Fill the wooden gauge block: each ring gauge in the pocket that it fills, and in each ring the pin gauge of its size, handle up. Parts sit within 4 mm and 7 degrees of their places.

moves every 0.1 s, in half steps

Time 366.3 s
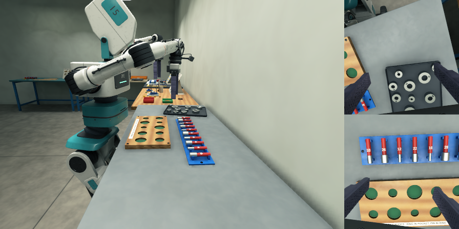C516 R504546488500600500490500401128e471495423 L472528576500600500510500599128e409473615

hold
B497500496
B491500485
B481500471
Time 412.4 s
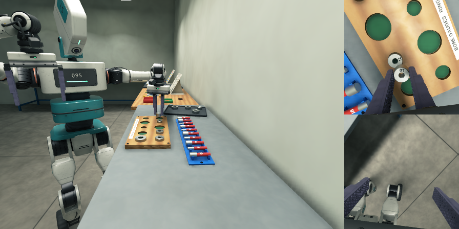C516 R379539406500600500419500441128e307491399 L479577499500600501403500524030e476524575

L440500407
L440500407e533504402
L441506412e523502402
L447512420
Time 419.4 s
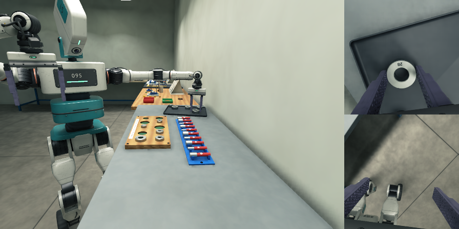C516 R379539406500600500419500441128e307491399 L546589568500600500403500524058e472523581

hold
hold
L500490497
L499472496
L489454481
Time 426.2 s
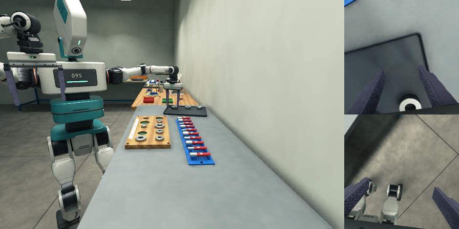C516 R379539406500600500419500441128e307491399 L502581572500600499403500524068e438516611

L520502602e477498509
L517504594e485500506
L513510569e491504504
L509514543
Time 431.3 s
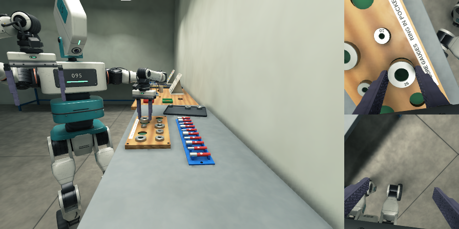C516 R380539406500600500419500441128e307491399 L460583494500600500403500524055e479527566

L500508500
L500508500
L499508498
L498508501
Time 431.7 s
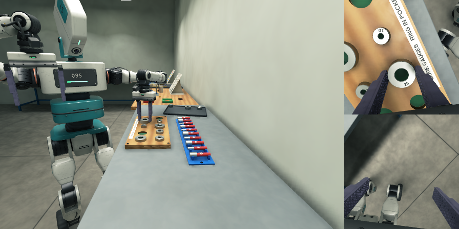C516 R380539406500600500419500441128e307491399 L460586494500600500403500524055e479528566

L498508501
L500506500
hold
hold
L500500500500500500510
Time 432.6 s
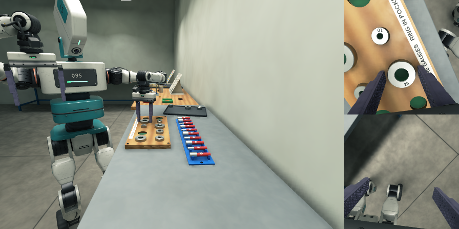C516 R379539406500600500419500441128e307491399 L460587494500600500403500524065e479528567

L504476505
L515468521
L533476545
L551486570
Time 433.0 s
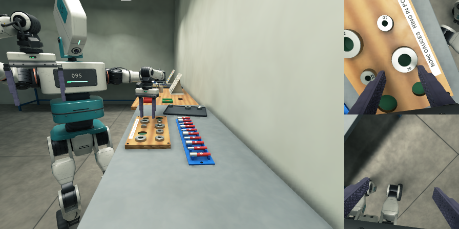C516 R379539406500600500419500441128e307491399 L465581501500600500403500524065e477525573

L558494584
L563500590500500500497
L566500591e438478577
L566500591e441486562
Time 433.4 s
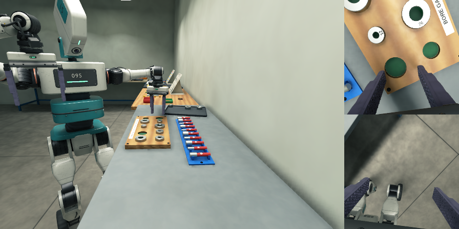C516 R379539406500600500419500441128e307491399 L479581521500600499403500524064e464519592

L566500591502500499500
L564500592
L564500592
L566500591
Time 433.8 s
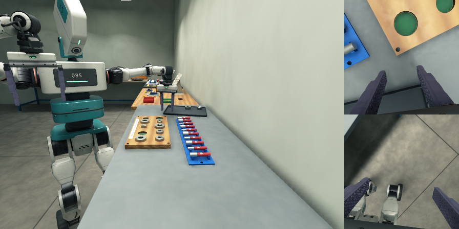C516 R379539406500600500419500441128e307491399 L494581541500600499403500524062e452516602

L566500591
L566500591e483498510
L566500591e490506507
L566500591
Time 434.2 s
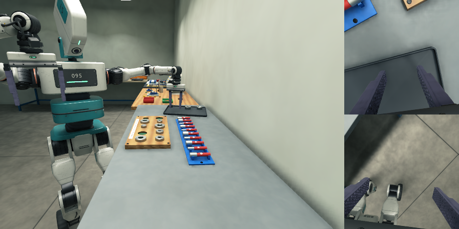C516 R380539406500600500419500441128e307491399 L508581560499600499403500524062e448516605

L566500591
L564500592
L565500589
L565500586e529510482
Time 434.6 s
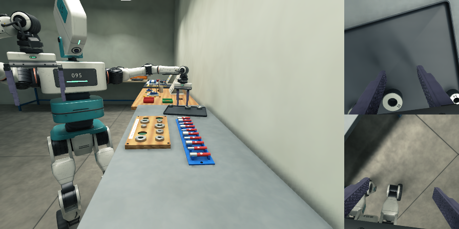C516 R379539406500600500419500441128e307491399 L522581581499600499403500524062e450515604

L565502586
L555506572
L538514549
L522514526
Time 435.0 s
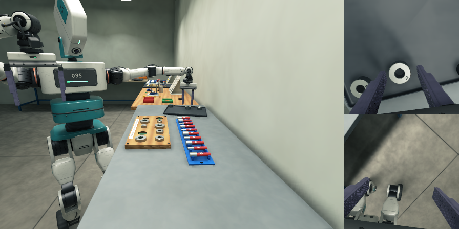C516 R380539406500600500419500441128e307491399 L532583594499600499403500524062e457517599

hold
hold
L502500499
hold
hold
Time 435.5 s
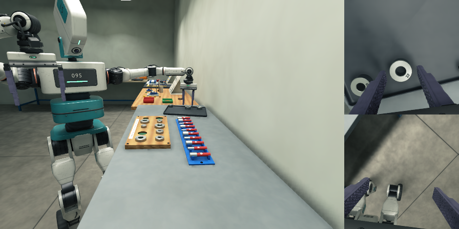C516 R379539406500600500419500441128e307491399 L533583595500600500403500524062e458518598

L502514499
L504526499
L504526499
L502520499
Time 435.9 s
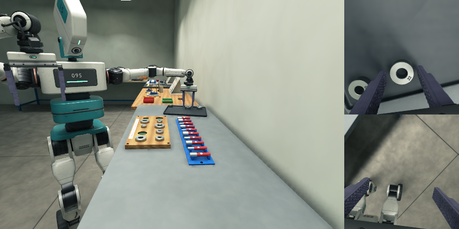C516 R380539406500600500419500441128e307491399 L533587595500600500403500524062e458518598

L498512501
hold
L500500500
L500500500500500500478
hold
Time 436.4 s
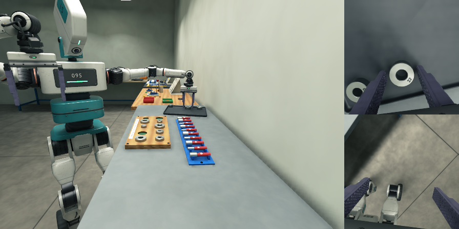C516 R379539406500600500419500441128e307491399 L533589595500600500403500524062e458518598

L500500500
hold
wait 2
L499496498
L498480494
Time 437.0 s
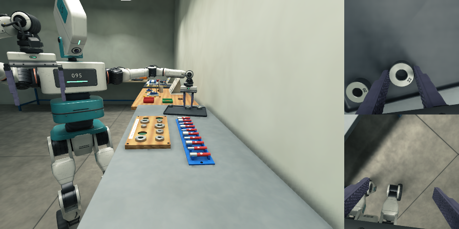C516 R380539406500600500419500441128e307491399 L533589595500600500403500524049e458518598

L492462486
L475458462
L457462437e470494524
L445474421e472498523
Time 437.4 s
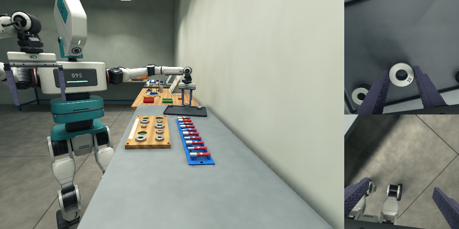C516 R380539406500600500419500441128e307491399 L529582589500600500403500524049e454516601

L441488412e474498519
L439498409e484498512
L439500409
L439498409
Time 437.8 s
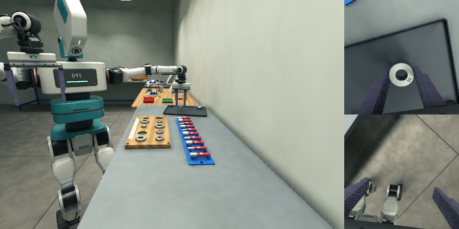C516 R380539406500600500419500441128e307491399 L515580568501600501403501524049e449516604

L439498409
L439500406
L439500406e517510490
L439498409
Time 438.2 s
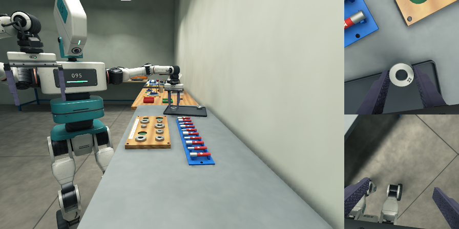C516 R380539406500600500419500441128e307491399 L503580550501600501403500524049e451516603

L439498409
L440498407
L441498409
L443500415
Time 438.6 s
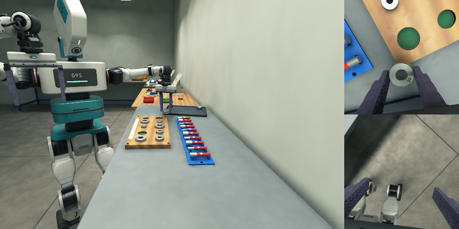C516 R379539406500600500419500441128e307491399 L490580530501600500403501524049e459518597

L448502424
L465508449
L484514475
L494512492
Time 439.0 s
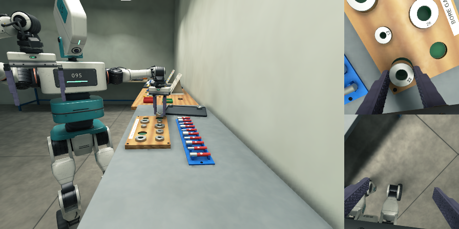C516 R380539406500600500419500441128e307491399 L481582517500600500403500524049e466520590

hold
hold
hold
L501500502
L501504502
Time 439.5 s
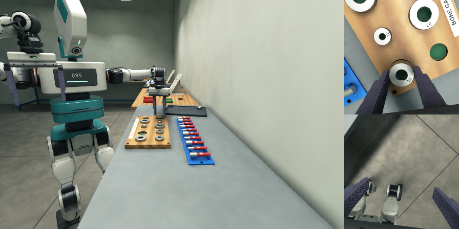C516 R380539406500600500419500441128e307491399 L481582516500600500403500524049e466520590

L501508502
L500510500
L500510500
L498508501
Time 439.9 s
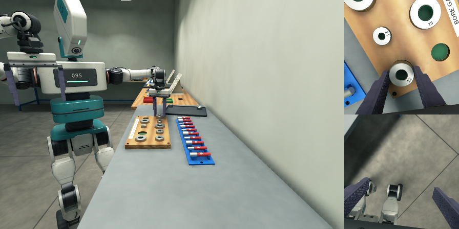C516 R380539406500600500419500441128e307491399 L481585516500600500403500524049e466520590

L498508501
L500510500
hold
L500502500
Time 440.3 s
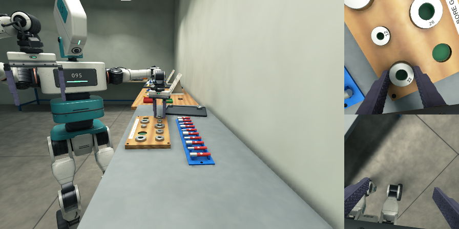C516 R380539406500600500419500441128e307491399 L481587517500600500403500524049e466520590

hold
hold
L500502500500500500510
hold
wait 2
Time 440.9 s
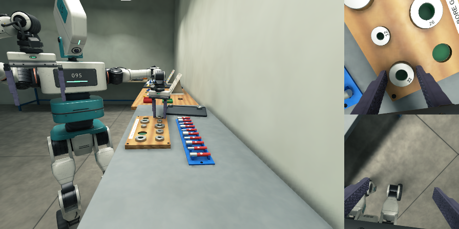C516 R379539406500600500419500441128e307491399 L481587517500600500403500524059e466520590

L500500500
hold
L500490503
L501474509
L506468528498500501500
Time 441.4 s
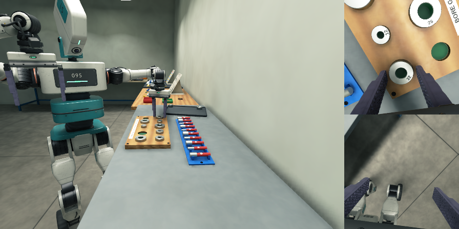C516 R380539406500600500419500441128e307491399 L481584517500600500403500524059e465519591

L511474559494498502500e447490553
L515482585490496503491
L516492597485494503500
L517498599484494505500
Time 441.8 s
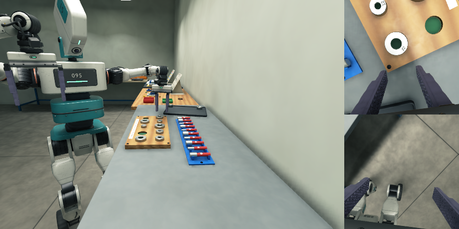C516 R379539406500600500419500441128e307491399 L484580534498600492402500522057e449516605

L517500599481494504500
L518500600482494503500e412506539
L518498600482494503500e428516527
L518498600484494505500e442518520
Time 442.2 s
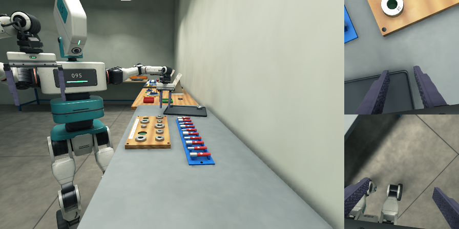C516 R379539406500600500419500441128e307491399 L488580556496597478401500517050e429517614

L518500600484494502500
L520500599484494502500
L518498600484494502500
L520498599484494502500
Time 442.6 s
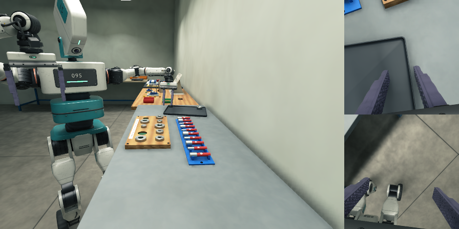C516 R379539406500600500419500441128e307491399 L492580578496593464401500512050e421520616

L518498600484494502500e507520500
L519498597484494502500
L519502595486494501500
L516508580491496501500
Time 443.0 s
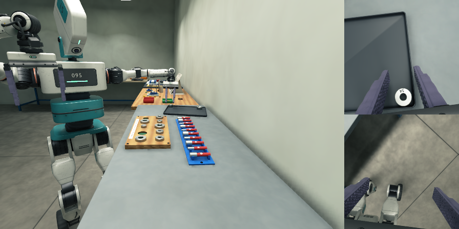C516 R379539406500600500419500441128e307491399 L496580599497588452400500508050e425524616

L512514553496498501500
L508514529
hold
L501500502
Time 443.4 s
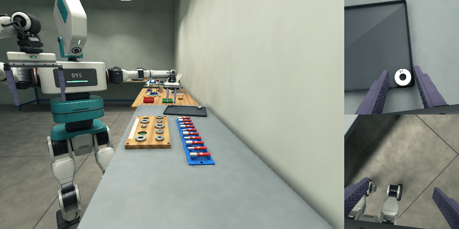C516 R380539406500600500419500441128e307491399 L498582607497586449400500507050e430524614

hold
hold
L500514500
L500526500
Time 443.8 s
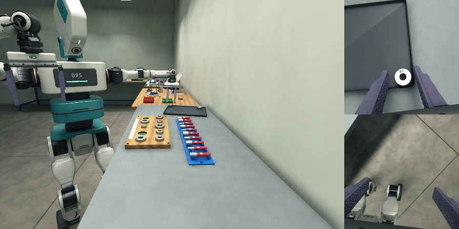C516 R379539406500600500419500441128e307491399 L498583607497587450400500507050e429525614

L500526500
L500520500
hold
L500504500
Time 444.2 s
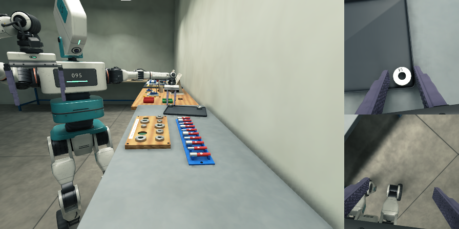C516 R379539406500600500419500441128e307491399 L498587607497587450400500507050e429526614

L500500500500500500478
hold
hold
hold
hold
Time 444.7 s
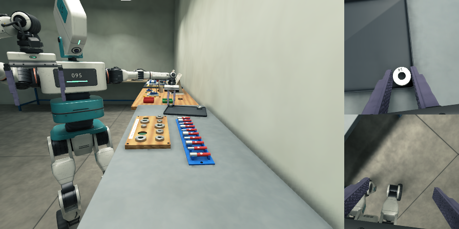C516 R379539406500600500419500441128e307491399 L498587607497587450400500507036e429526614

hold
L500498500
L500480500
L499460498500502500500
L493452487500504500500
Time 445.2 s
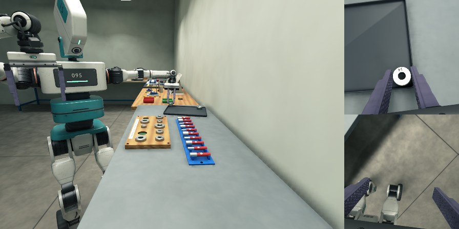C516 R380539406500600500419500441128e307491399 L497582607496587450400500508036e429524614

L489454468500506500500
L482468441500512500500e478498506
L478482415498518501500
L481492403498520501500
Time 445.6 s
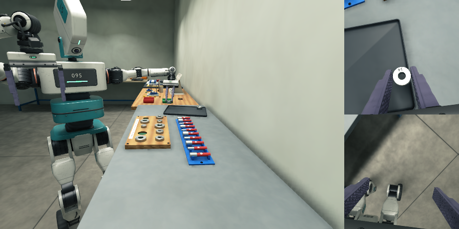C516 R379539406500600500419500441128e307491399 L493576592491587452402500518036e425523615

L485496397498522501500
L484500396497522500500
L482500397497520500500
L476498399497520500500
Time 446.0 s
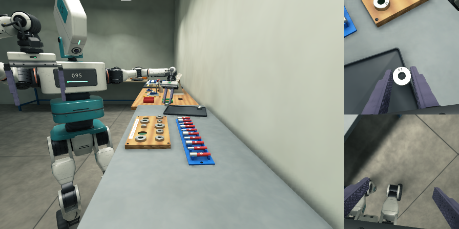C516 R380539406500600500419500441128e307491399 L489576570484587453406500533036e426523615

L465498401498520501500e515506497
L458498405498520501500e512508496
L453498408498520501500e515504497
L447498410498522501500e516502495
